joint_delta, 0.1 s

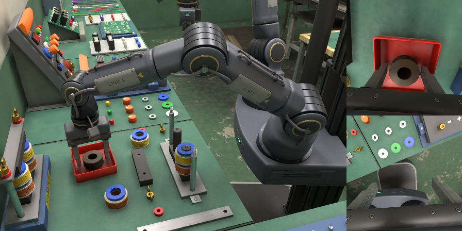R joints -26 9 7 98 -18 84 36, 360 -112 233, 0 0 -100, 0 -100 0, 110. L joints 1 53 1 59 -22 69 120, 620 240 23, 0 0 -100, 92 39 0, 66. Torso joints 396. Base. Camera 378 906 604, 2 -84 -55, -100 -2 0

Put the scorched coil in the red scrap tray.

L499498500501500501500500 B500500500
